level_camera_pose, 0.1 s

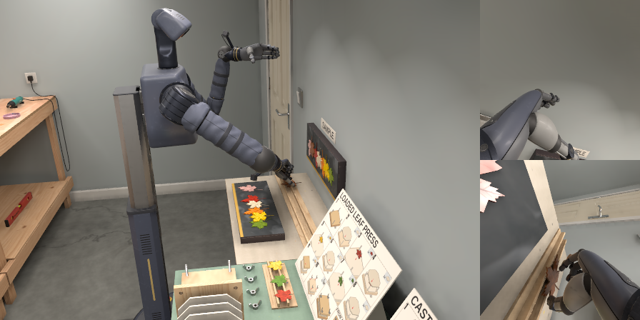R 191 824 1783, 66 75 6, -7 -1 100, 35, tips 15 12 124, 15 81 125, 6 43 74, -9 40 66, -22 39 60. L 93 279 1895, 44 21 -88, -88 32 -36, 96, tips 15 12 123, 21 -106 124, 4 -106 125, -13 -107 122, -28 -104 102. Camera 857, -2 37 93, 100 5 0
R548706696566575506493499600035t500500500i500500500m500500500r500500500l500500500 L523570724544521412412532464096t500500500i500500500m500500500r500500500l500500500

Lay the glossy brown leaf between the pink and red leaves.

R547707696566575506493499600036l500500501
